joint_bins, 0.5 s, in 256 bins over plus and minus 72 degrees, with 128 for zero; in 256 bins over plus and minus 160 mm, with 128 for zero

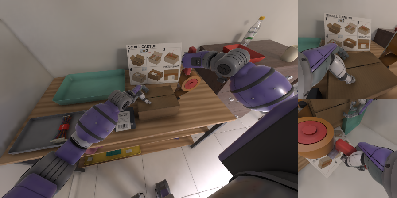R joints 14 58 19 124 46 -45 -77, 524 -403 314, 84 -51 -19, 45 85 -28, 0, tips 41 67 105, 19 36 83, 4 34 71, -9 30 66. L joints 61 10 -59 89 28 -46 64, 510 -172 123, -7 -65 -76, -98 19 -8, 73, tips 14 -2 124, 24 -90 125, 6 -91 125, -10 -40 66. Torso joints 464. Base. Head -22 50. Camera 142 -29 567, 60 -24 -77, -37 -93 0

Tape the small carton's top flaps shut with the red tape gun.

178 125 74 140 94 87 133 0 128 128 128 128 128 128 128 128 128 128 128 128 128 128 128 128 128 128 128 204 130 127 129 128 128 128 128 128 128 128 128 128 128 128 128 128 128 128
